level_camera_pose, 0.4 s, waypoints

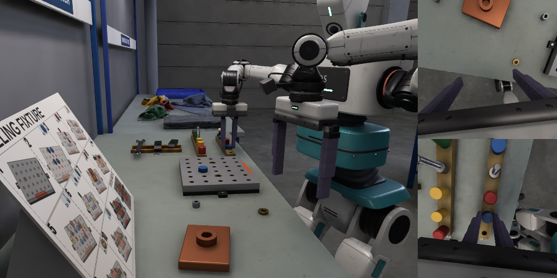R 82 335 1228, 0 100 0, 99 0 13, 28. L 190 244 631, 0 100 0, -43 0 90, 128. Base. Camera 372, 0 25 97, 100 -2 0
R520584557500600500599500513028 L547561408500600500457500590128 B500500500

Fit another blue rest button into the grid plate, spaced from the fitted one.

R521582557500600500599500513000
